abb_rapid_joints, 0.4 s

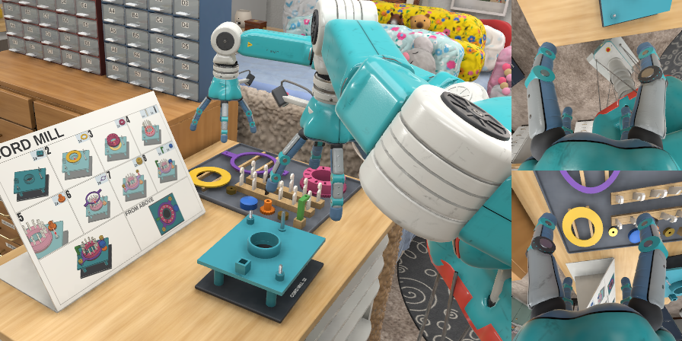R joints 57 85 -47 60 -86 94 81, 463 -637 891, 2 4 -100, 2 100 5, 126, tips 0 -73 123, 72 0 123, 0 72 123, -72 0 123. L joints 118 21 -68 86 -67 96 3, 348 -64 1038, 0 0 -100, 0 -100 0, 126, tips 0 73 123, 73 0 123, 0 -73 123, -73 0 123. Torso joints 339. Base. Camera 520 581 1380, -10 -89 -44, -99 9 5
T_ROB_R: MoveAbsJ [57.5,84.9,-46.6,60.3,-86.2,94.0,80.6], vmax, fine, tool0;
T_ROB_R: g_MoveTo 126.1;
T_ROB_R: Set_thumb [0.0,-72.6,123.2];
T_ROB_R: Set_index [72.4,0.0,123.3];
T_ROB_R: Set_middle [0.0,72.4,123.3];
T_ROB_R: Set_ring [-72.4,0.0,123.3];
T_ROB_L: MoveAbsJ [118.0,21.0,-67.9,86.2,-66.5,96.1,3.2], vmax, fine, tool0;
T_ROB_L: g_MoveTo 126.1;
T_ROB_L: Set_thumb [0.0,72.7,123.1];
T_ROB_L: Set_index [72.8,0.0,123.1];
T_ROB_L: Set_middle [0.0,-72.8,123.1];
T_ROB_L: Set_ring [-72.8,0.0,123.1];
Set_torso [338.7];
Set_base [0.0,0.0,0.0];

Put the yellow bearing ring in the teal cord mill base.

T_ROB_R: MoveAbsJ [63.2,84.2,-54.1,57.3,-87.1,92.9,78.4], vmax, fine, tool0;
T_ROB_L: MoveAbsJ [118.0,21.1,-68.1,86.3,-66.4,96.0,3.2], vmax, fine, tool0;
